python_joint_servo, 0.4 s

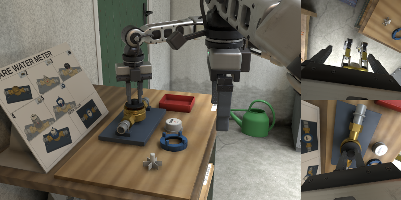R joints 105 44 -108 71 -78 87 -81, 540 -311 109, 0 0 -100, -96 -27 0, 23. L joints 131 42 -94 116 128 -98 76, 313 136 272, 0 0 -100, 0 -100 0, 110. Torso joints 324. Base. Camera 377 730 526, 10 -92 -37, -99 -10 -1
right.servo_j([1.833, 0.769, -1.880, 1.245, -1.357, 1.513, -1.406])
right.gripper.move(0.023)
left.servo_j([2.284, 0.736, -1.634, 2.029, 2.231, -1.707, 1.322])
left.gripper.move(0.110)
torso.move(0.324)
base.move(0.000, 0.000, 0.000)

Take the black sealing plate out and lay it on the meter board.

right.servo_j([1.937, 1.001, -1.921, 1.538, -1.378, 1.540, -1.347])
right.gripper.move(0.000)
left.servo_j([2.283, 0.736, -1.634, 2.030, 2.230, -1.705, 1.322])
